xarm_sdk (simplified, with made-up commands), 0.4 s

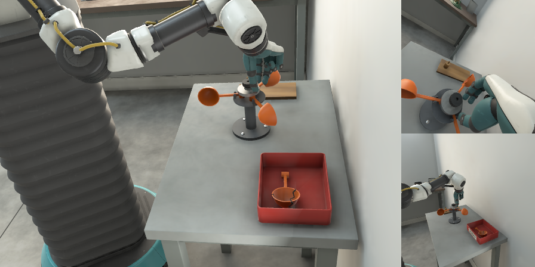R 489 -418 145, 0 1 -100, 73 68 1, 25, tips 15 26 125, 23 66 125, 6 66 125, -10 40 66, -21 39 59. Base. Camera 113 -1186 635, 22 78 -59, 93 -35 -13
arm.set_servo_cartesian([489.2, -418.4, 145.0, 179.5, -0.2, 132.8])
arm.set_gripper_position(225)
arm.move_thumb(15.2, 25.5, 124.5)
arm.move_index(23.1, 66.3, 125.3)
arm.move_middle(5.8, 65.7, 124.7)
arm.move_ring(-10.1, 40.5, 65.7)
arm.move_little(-21.1, 39.2, 59.4)
base.move(0.0, 0.0, 0.0)

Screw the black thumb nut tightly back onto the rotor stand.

arm.set_servo_cartesian([470.7, -375.8, 145.5, 179.9, -0.1, 142.1])
arm.set_gripper_position(245)
arm.move_thumb(15.3, 25.6, 124.6)
arm.move_index(23.7, 67.4, 125.3)
arm.move_middle(5.9, 68.4, 125.2)
arm.move_ring(-10.1, 40.6, 65.6)
arm.move_little(-21.1, 39.3, 59.1)
base.move(0.1, 0.1, 0.0)
